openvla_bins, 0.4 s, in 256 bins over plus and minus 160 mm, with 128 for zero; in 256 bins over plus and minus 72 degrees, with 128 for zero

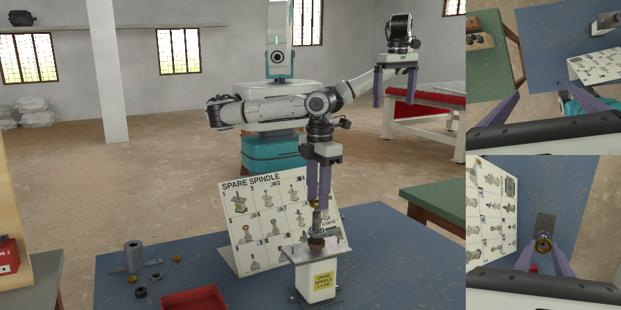R 221 119 956, 4 96 29, 35 26 -90, 42. L 555 -181 1264, 4 96 29, -94 13 -31, 128. Base. Camera 689, -4 -96 -29

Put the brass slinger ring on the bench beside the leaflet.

95 120 137 128 130 129 64 128 128 128 128 128 128 255 128 128 128
